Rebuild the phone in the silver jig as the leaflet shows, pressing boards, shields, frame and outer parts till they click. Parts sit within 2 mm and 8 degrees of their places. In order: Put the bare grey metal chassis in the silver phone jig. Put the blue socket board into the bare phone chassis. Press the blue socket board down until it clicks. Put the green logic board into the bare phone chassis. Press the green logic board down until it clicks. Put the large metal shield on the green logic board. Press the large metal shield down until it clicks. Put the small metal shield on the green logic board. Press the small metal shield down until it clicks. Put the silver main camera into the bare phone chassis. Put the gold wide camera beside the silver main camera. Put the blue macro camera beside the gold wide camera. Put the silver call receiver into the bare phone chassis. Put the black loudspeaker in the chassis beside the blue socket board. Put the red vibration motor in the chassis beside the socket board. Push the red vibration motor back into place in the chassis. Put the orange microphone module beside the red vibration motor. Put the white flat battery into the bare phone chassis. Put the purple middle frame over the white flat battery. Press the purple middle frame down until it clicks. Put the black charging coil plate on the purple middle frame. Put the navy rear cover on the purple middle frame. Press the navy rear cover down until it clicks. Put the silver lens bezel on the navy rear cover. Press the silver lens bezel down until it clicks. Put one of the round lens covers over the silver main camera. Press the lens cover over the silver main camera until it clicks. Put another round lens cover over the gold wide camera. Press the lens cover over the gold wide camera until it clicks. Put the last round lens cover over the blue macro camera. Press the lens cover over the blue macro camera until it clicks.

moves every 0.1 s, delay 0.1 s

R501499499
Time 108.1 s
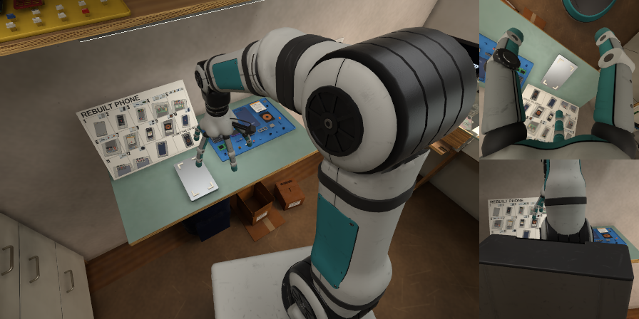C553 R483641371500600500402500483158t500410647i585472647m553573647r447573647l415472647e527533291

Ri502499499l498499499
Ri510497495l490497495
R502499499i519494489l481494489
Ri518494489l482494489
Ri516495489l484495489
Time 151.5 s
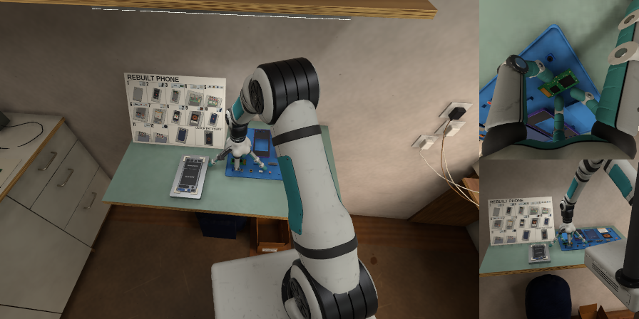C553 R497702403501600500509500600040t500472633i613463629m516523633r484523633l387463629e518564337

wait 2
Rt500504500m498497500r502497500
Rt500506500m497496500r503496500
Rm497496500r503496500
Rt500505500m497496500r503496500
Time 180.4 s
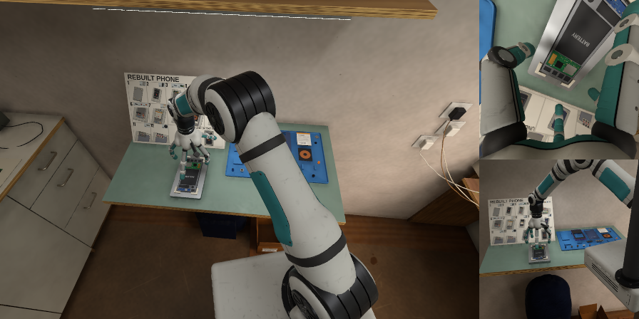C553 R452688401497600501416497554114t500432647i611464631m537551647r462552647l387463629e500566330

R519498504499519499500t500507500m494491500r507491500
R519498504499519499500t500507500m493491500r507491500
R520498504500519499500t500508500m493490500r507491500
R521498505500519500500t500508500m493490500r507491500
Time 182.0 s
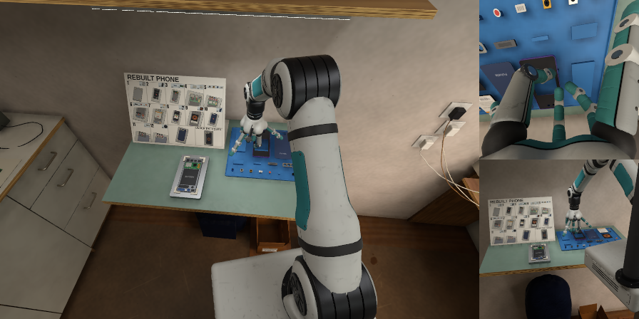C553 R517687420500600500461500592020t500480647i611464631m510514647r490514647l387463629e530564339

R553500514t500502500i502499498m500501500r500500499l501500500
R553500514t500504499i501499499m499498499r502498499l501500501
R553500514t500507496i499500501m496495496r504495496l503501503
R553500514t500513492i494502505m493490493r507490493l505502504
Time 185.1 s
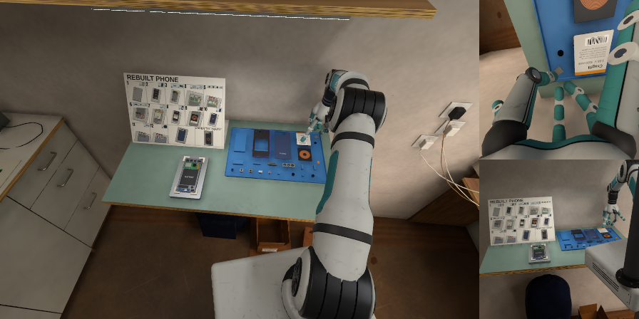C553 R587692440500600500461500592014t500485646i612463630m509512646r491512646l389464631e561588350

R499512499t500503499m498498499r502498499
R500511499t500508496i498501502m496494497r504495497l501500500
R500510499t500501500i500500499m500499500r500499500l498499498
R500509499t500497501m501502501r499501501l496499496
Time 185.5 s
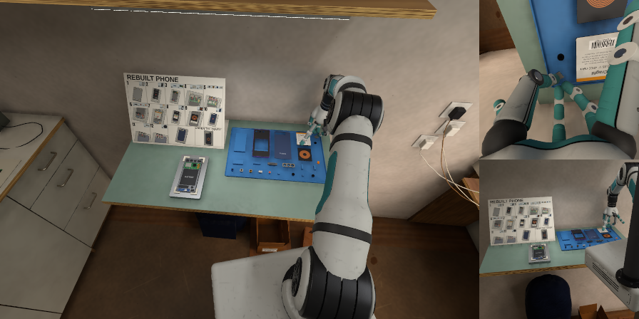C553 R587697440500600500460500592005t500491644i611464631m507508645r493509645l392465633e562591351

R500508499t500495503l496499496
R500504499l496499496
Ri500500501
hold
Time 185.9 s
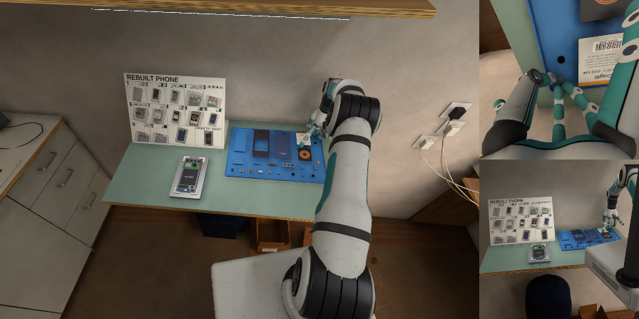C553 R587700440500600500460500592012t500486647i613463629m508511646r492511646l390465632e562593351

Ri500500501
Rt500502500m500499501r501500501l497499497
Rt500505500m498497501r503497501
Rt500505500i501500499m497496500r503496500
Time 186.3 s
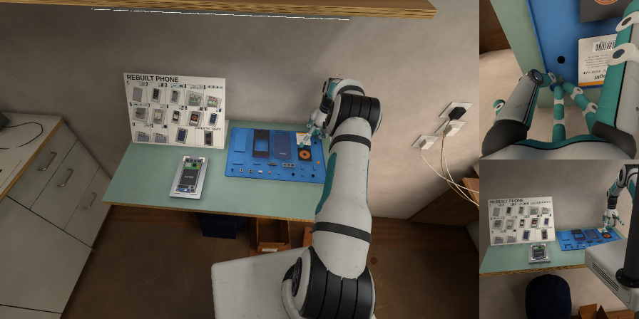C553 R587699440500600500460500592010t500488647i612464630m508511647r492511647l390465632e562593351

Rt500505500m496495500r504495500
Rt500505500m495494501r505494502
Rt500502500m495494501r505494501
Rt500504497i501500499m496497496r503497496l498499498
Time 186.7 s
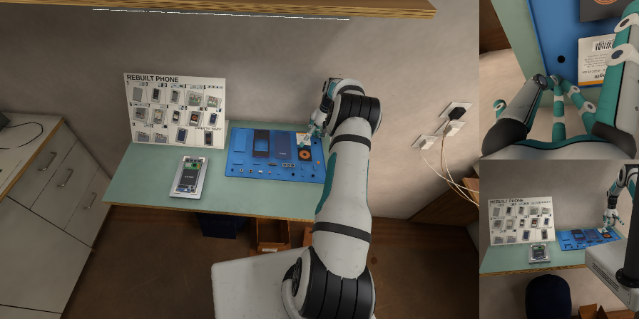C553 R587699440500600500460500592002t500491648i611464631m507507650r495506651l390465632e562592351

R499502498500499500500i499500501l500499500
Ri498500502l501500501
R500501498500500500500
Ri498501501l501501501
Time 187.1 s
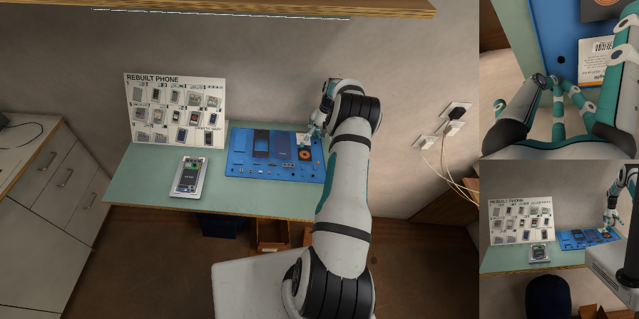C553 R587699440500600500460500591004t500491647i609464633m507507647r493507648l391464633e562592351

Rm496498498
Ri498501501l501500501
R500499499i496501503
R500495499
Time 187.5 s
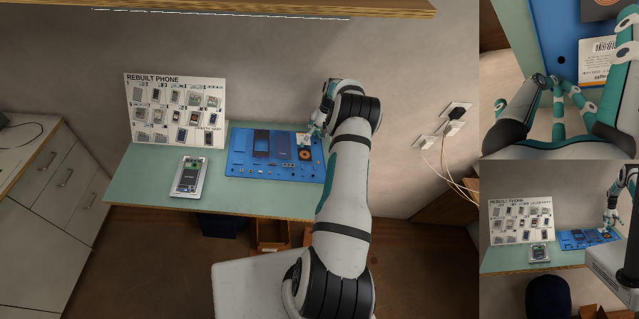C553 R587699440500600500460500592004t500491647i606466634m508507647r493507648l392465633e562592351

R499491499
R499488499
R500488499
R500492499
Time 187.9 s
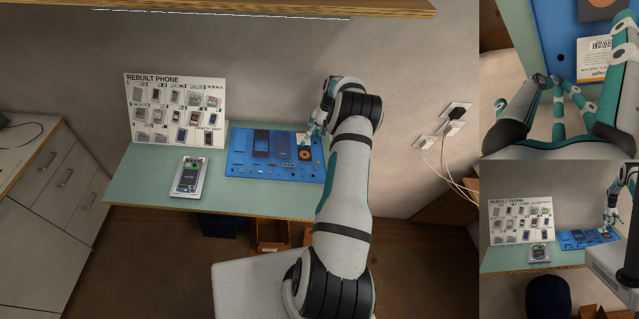C553 R587696440500600500460500592004t500491647i603466637m508508647r493507648l392465634e561590350

hold
hold
R493493497500501500500
R484487494
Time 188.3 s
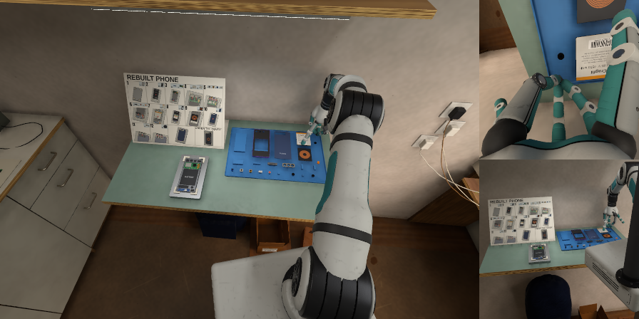C553 R586694439500600500460500592004t500491647i603466637m508508647r493507648l392465634e561589350

R470485489500503500500
R458488485500505500500
R451491484500505500500
R449494483500505500500
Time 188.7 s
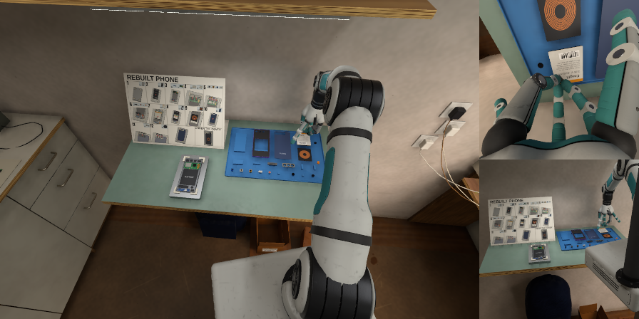C553 R570689434500600500466500594004t500491647i603466637m508508647r493507648l392465634e553577347

R449496482500505500500
R449496482500505500500
R450496483500506501500
R450496483500506501500
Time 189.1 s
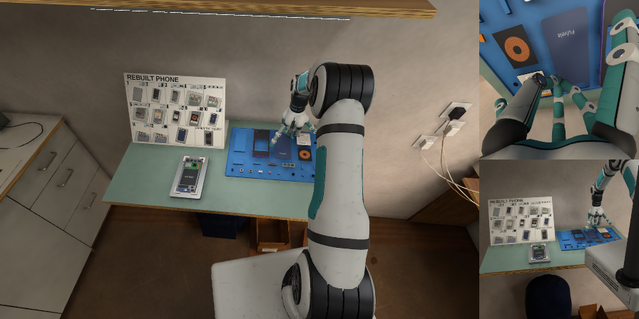C553 R548688427500600501474499596004t500491647i603466637m508508647r493507648l392465634e543568342

R450496483499505501500
R450496483499505500500
R450497483500505500500
R450498483500505501500
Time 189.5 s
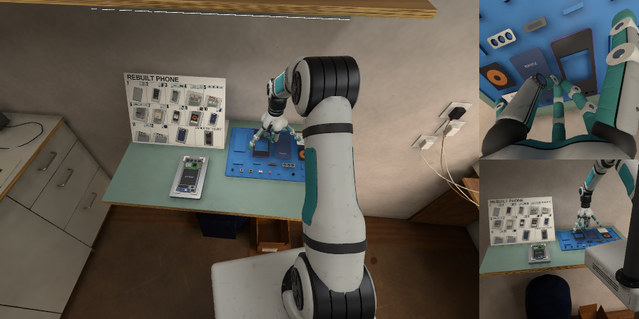C553 R526687420501600500481500598004t500491647i603466637m508508647r493507648l392465634e533563339

R450499483500505501500
R450500483500505500500
R450500483500506500500
R451501483500506501500
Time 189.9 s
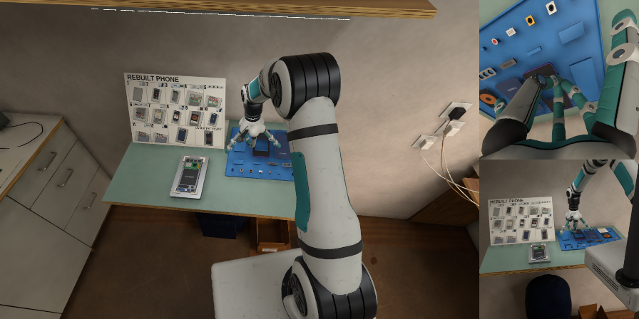C553 R505687413501600500489500599004t500491647i603466637m508508647r493507648l392465634e523561335

R451501483500505501500
R450501483500505501500
R450501484500505501500
R451501484500505501500
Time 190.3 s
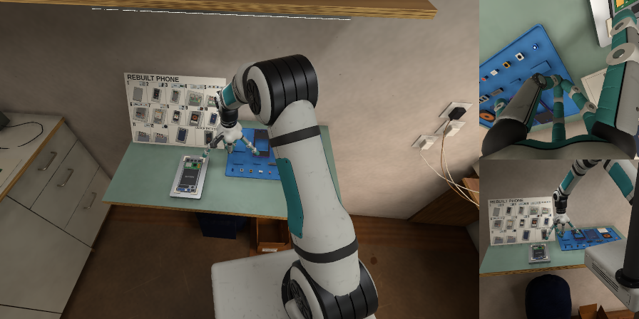C553 R483688407500600500497500600004t500491647i603466637m508508647r493507648l392465634e513561333

R451501483500505500500
R452502483500505500500
R453504484500505501500
R458506485500505501500
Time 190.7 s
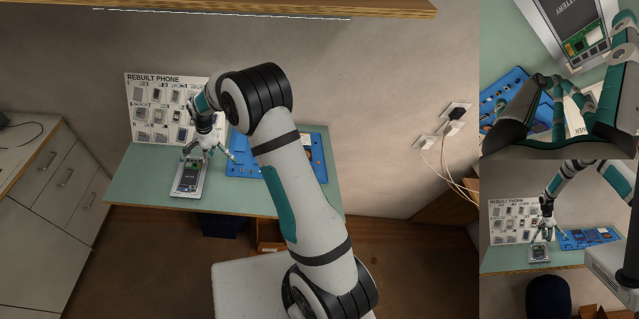C553 R462689400501600500505500600004t500491647i603466637m508508647r493507648l392465634e503564330

R469507489500504501500
R481507493
R491506496
R497502498
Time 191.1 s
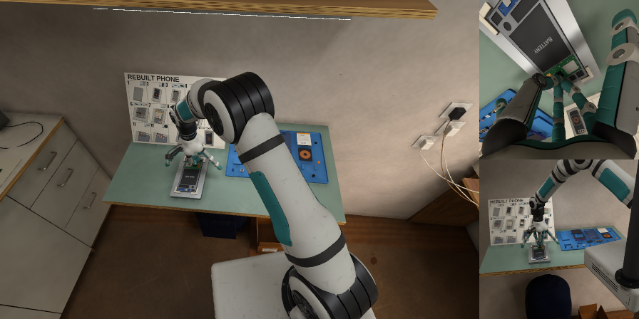C553 R452693397500600500509500600004t500491647i603466637m508508647r493507648l392465634e498568330

hold
R501499499
hold
R501499499
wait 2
R502499499
R503499499
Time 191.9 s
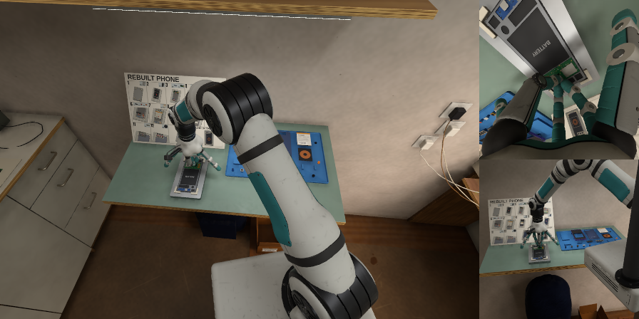C553 R451693397500600500508500600004t500491647i603466637m508508647r493507648l392465634e498568330

R503499499500501500500
hold
R501499499500500500500
hold
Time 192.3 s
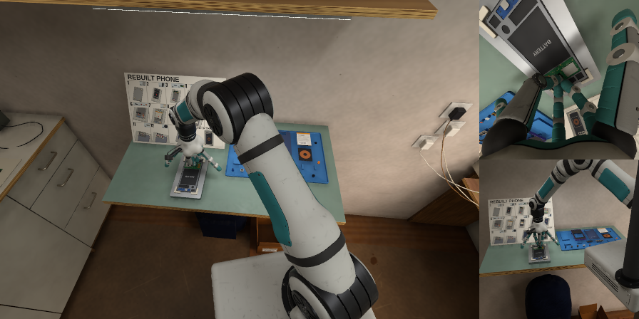C553 R452693396500600500509500600004t500491647i603466637m508508647r493507648l392465634e498568330

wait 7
R501502499
R501505499
R501504499
R501501500
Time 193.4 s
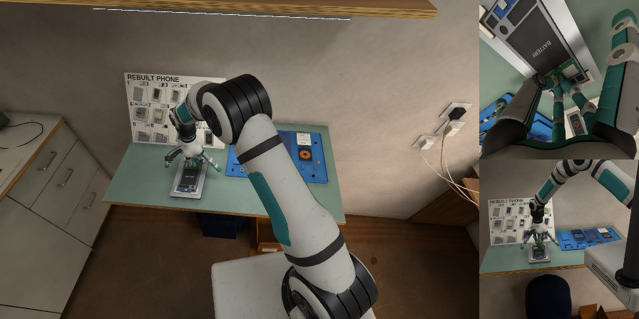C553 R452695396500600500509500600004t500491647i603466637m507508647r493507648l392465634e497569330

hold
hold
hold
Rt500500499i502499498m498500498r502500498l499500499
Rt500494500i507498495m502505499r498505499l497499497
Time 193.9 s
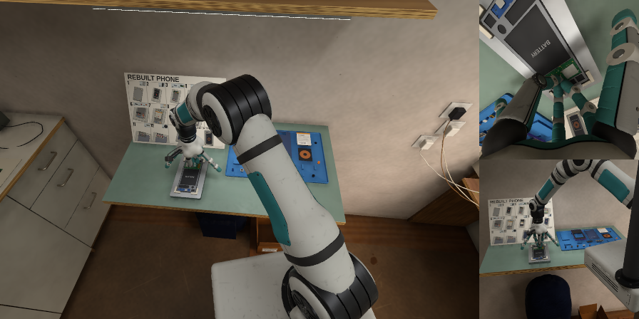C553 R452695397500600500509500600004t500491647i603466637m507508647r493507648l392465634e497569331

Rt500490500i508497493m504508499r496508499l496499496
Rt500490500i507498494r495508500l494498494
Rt500494500l494498494
Rl494498494
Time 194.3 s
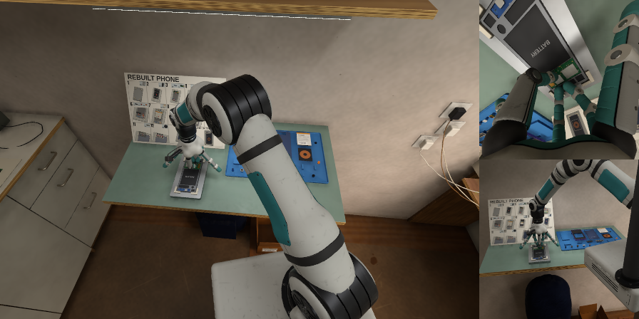C553 R452695397500600500509500600020t500481646i609464632m510514646r490514646l392465633e497569330

Ri502499498l496499496
Rm501501500
Rl496499496
Ri504499496l496499496
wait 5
R501495499
R501492499
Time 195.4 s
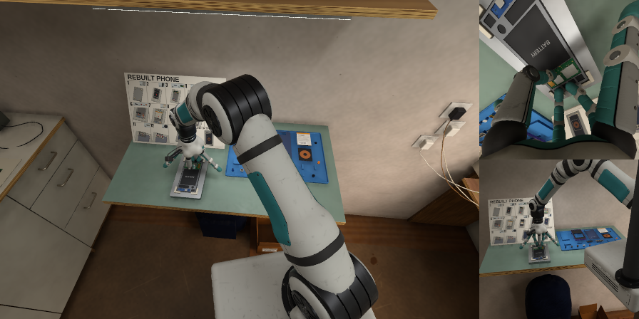C553 R452695397500600500509500600024t500480646i610464632m512516646r488516647l390465632e498569330

R501493500503500500500
R502497502505500499500
R502499505509500499500
R502500507512500499500
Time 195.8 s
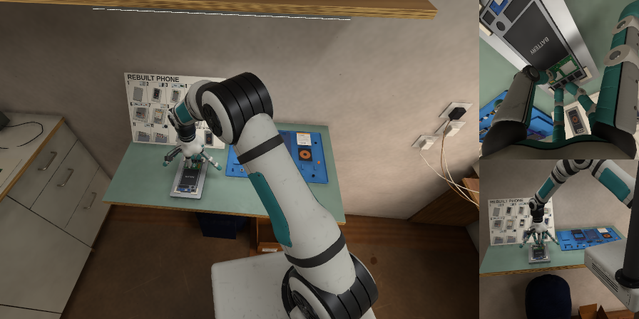C553 R452693398501600508509492599024t500480646i610464632m512516646r488516647l390465632e498566329

R501500505510500499500
R501502502506500500500
R502503501503500500500
R502502499
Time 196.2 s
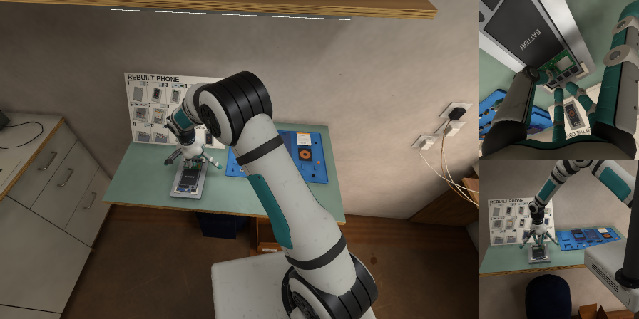C553 R452694400502598518509482598024t500480646i610464632m512516646r488516647l390465632e497565327

R502503499
R501505499
R501506499
R501508500t500497502
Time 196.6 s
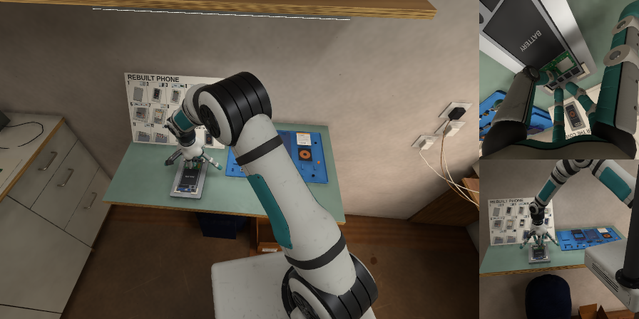C553 R452695400502598518509482598022t500483645i610464632m512516646r488516647l390465632e496566328

hold
Rt500495503
Rt500495504
Rt500494504
Rt500493504
Rt500493504
R502506501t500492504
R502500501t500492505
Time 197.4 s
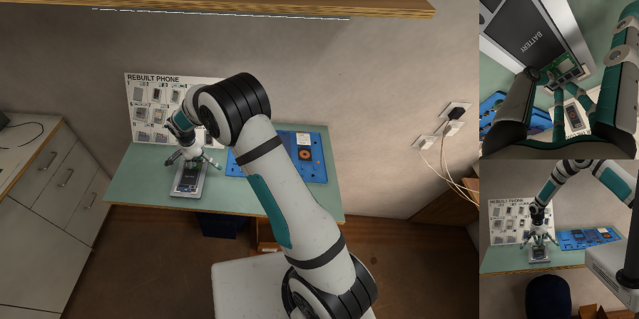C553 R451695401502598517509483598022t500483645i610464632m512516646r488516647l390465632e496566328

R502494501t500491505
R502487500
R501482498
R501486498t500503498
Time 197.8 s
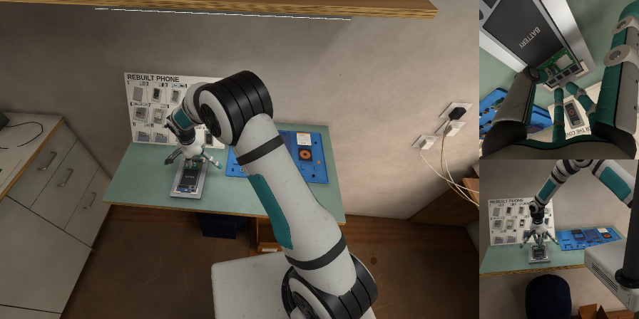C553 R452691400502598518509482598028t500474650i610464632m512516646r488516647l390465632e498563326

Rt500505497
Rt500505497
hold
R501498499r500501500
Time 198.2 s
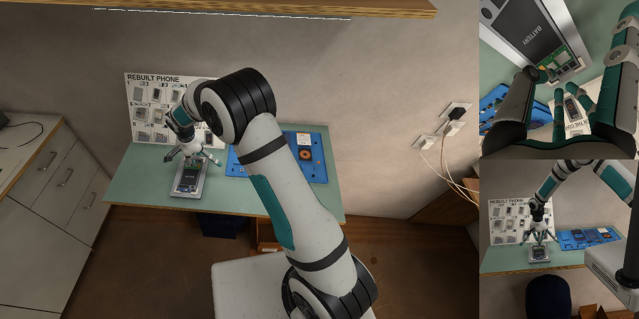C553 R452689400502598518509482598025t500479647i610464632m512516646r488516647l390465632e498563326

Rt500491503m506508504r494508503
Rt500468507m519526507r481527507
Rt500446504m532545504r468545504
Rt500446497m531543499r469543499
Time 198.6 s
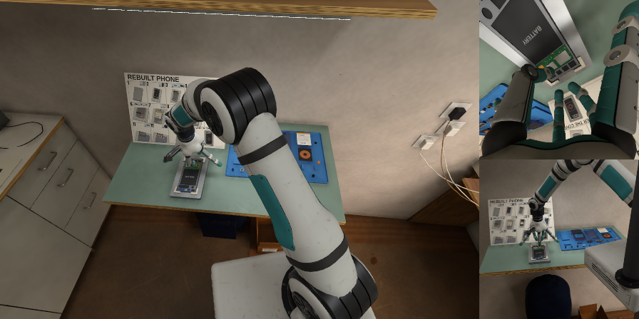C553 R452689400502598518509482598062t500459653i610464632m523531652r477531652l390465632e498563325

Rt500461493m525534493r476534493
Rt500479494
Rt500491497
Rr497503498
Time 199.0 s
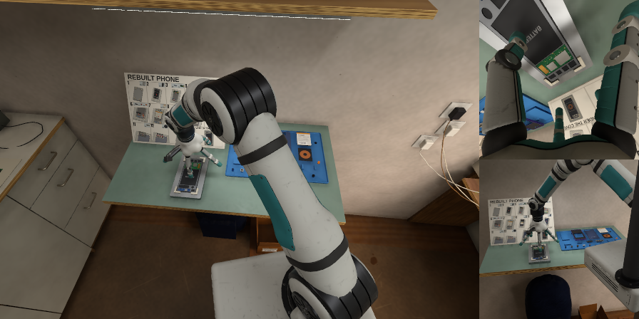C553 R452689400502598518509482598158t500410647i610464632m552571648r449571648l390465632e498563325

R503499499t500506500i503499497m500500499r500499499l497499497
R509499498499500500500t500511500m497496500r502496500
R518500496498500500500t500513500m495493500r505494500
R532500494497500501500t500510500m494492500r506492500
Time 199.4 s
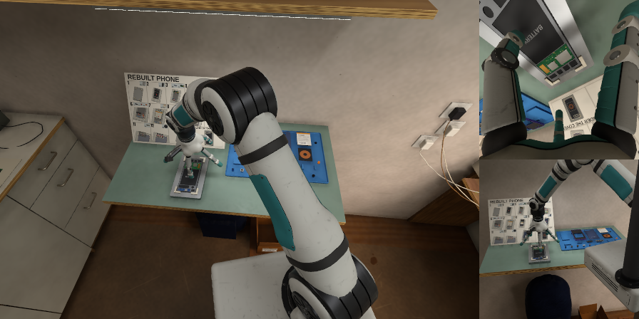C553 R454689400502599517509483598154t500418647i610464632m551570647r449570647l391465632e500562326

R543501492496500501500t500507500m494492500r506492500
R548501491495500501500t500505500m494492500r506491500
R549501490495500500500t500504500m494491500r506491500
R549501491495500500500t500504500m493491500r506491500
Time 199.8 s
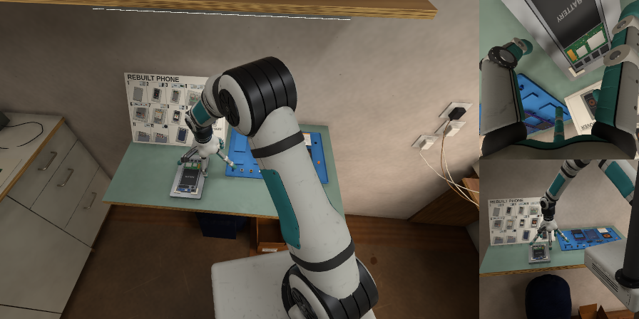C553 R472690396501599511509489599130t500427647i610464632m543559647r457559647l391465632e509556326

R549501491495500500500t500506500m493491500r506491500
R548502491495500500500t500507500m493491500r506491500
R544501492495500500500t500507500m493491500r507491500
R533501493496500500500t500507500m493491500r507491500
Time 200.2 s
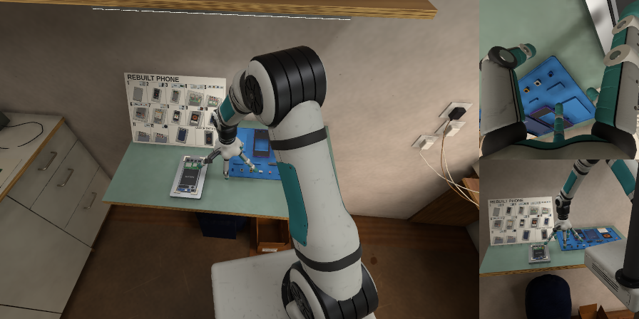C553 R492691393500600504509496600108t500434647i610464632m535549647r464549647l390465632e518553326

R521500495497500500500t500508500m493491500r507491500
R512499497t500508500m493490499r507491499
R506499498t500508500m493490495r507490495
R503499499t500509500m493490491r507490491
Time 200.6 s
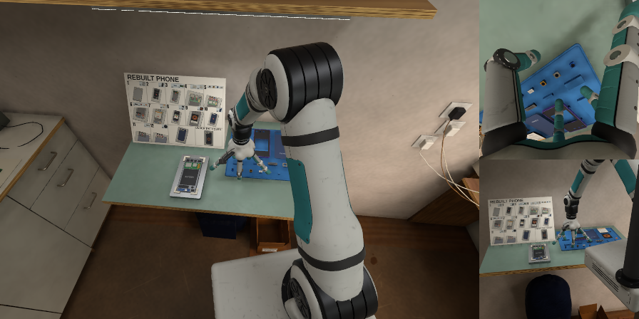C553 R500692391500600500509500600083t500444647i610464632m527537646r473538646l390465632e521552326

Rt500510499m494491488r506491489
Rt500511496m494492490r506492490
Rt500511493m494492494r506492494
Rt500511490m494491498r506492497
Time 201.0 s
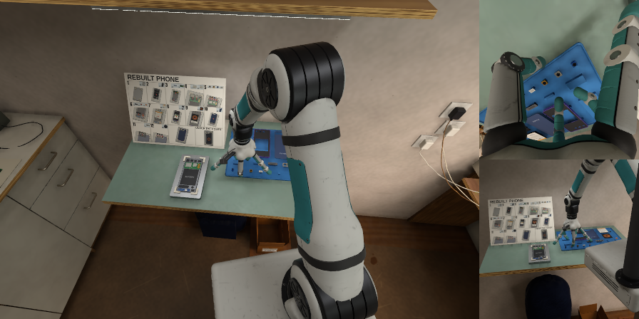C553 R500691391500600500509500600056t500457645i610464632m518526634r481526634l390465632e521552326

Rt500510489m497495499r504495499
Rt500510493m497496500r503496500
Rt500509496m497496500r503496500
Rt500508499
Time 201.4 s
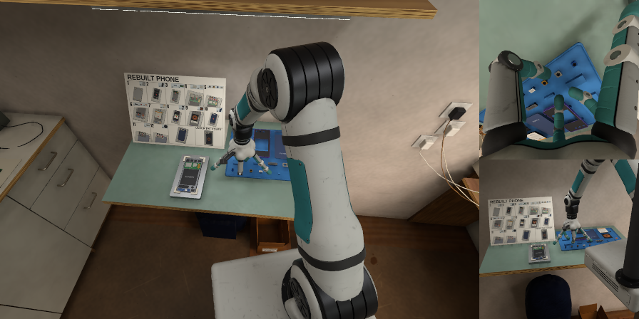C553 R500691391500600500509500600036t500470633i610464632m514519633r486519633l390465632e521552326

Rt500506500
Rt500505500
Rt500502499m499499499r501499499
Rt500504498i501500499m498497498r502497498l499499499
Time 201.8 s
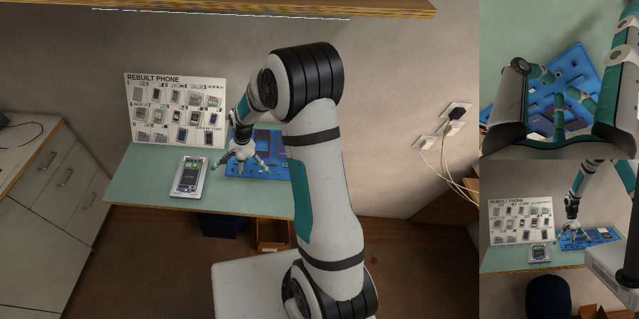C553 R500691391500600500509500600026t500478633i610464632m512516633r488517633l390465632e521552326

Rt500500499i503499497m501500500r500499500l497499497
Rt500502499i502499498m499499499r501499499l498499498
Rt500500501i504499496m501502501r499501501l497499497
Rl497499497
hold
Rl497499497
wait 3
R502504499i503499497
R502509499t500503499i502499498m498498499r502498499l499500499
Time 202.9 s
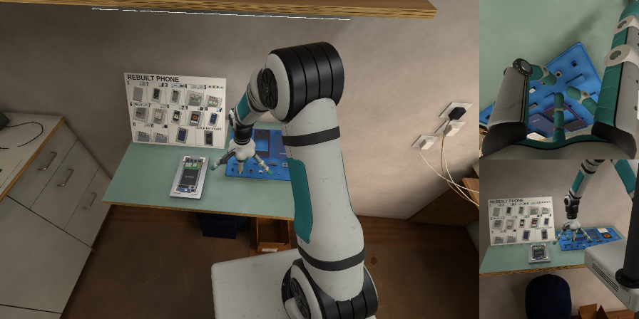C553 R500692391500600500509500600024t500480632i610464632m512516632r488516632l389464631e521553327

R501512499500501500500t500501500i503499497m499499500r501499500l498500498
R501512499t500502499m499498499r501499499
R501511499t500505497i500500499m497496497r503496497l501500500
R501510499t500501500i503499497m500499500r500499500l497499497
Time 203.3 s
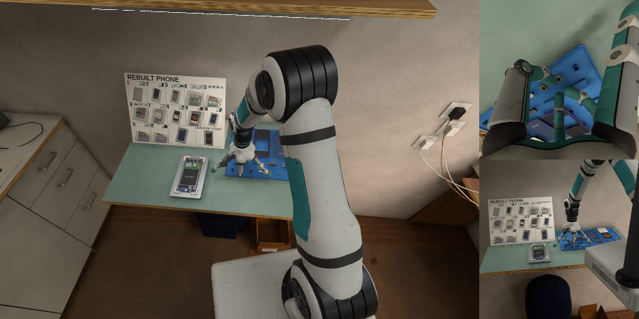C553 R500697391500600500510500600021t500482632i610464632m511515632r489515632l390465632e520556330

R501509499t500503499i501500499m498498499r502498499l498499498
R501508500t500498502m501501502r499502502l498499498
Ri504499496l496499496
R502501499t500498502i504499496
